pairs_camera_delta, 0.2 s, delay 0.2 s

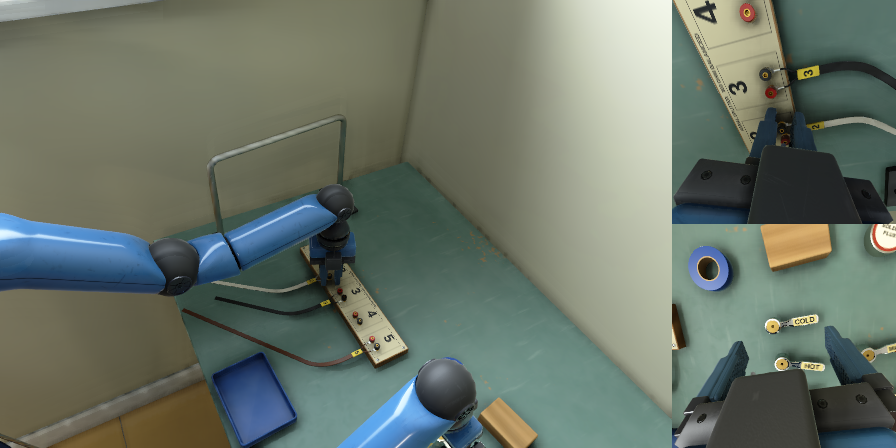R 186 341 802, 20 58 79, 57 59 -58, 94. L -13 120 1094, -5 71 70, -100 3 -10, 20. Camera 888, 5 -71 -70

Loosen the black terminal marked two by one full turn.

R: position x=+0 y=+0 z=+0 | L: position x=-7 y=-2 z=+1 rotation rx=-1.9 ry=+27.1 rz=+26.7 grip=-20
